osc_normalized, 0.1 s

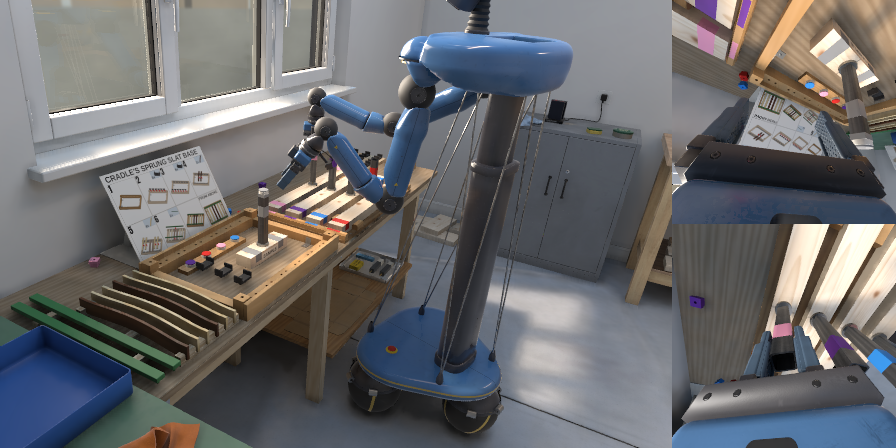R 603 117 178, -1 0 -100, -73 -69 0, 30. L 386 475 201, 44 38 -82, -65 76 0, 94. Base. Camera -824 1576 790, 60 -68 -41, -73 -68 7

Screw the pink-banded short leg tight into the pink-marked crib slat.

[-0.001, 0.000, 0.000, 0.002, -0.011, -0.054, 1.00, 0.000, 0.000, 0.000, 0.000, 0.000, 0.000, -1.00, 0.000, 0.000, 0.000]
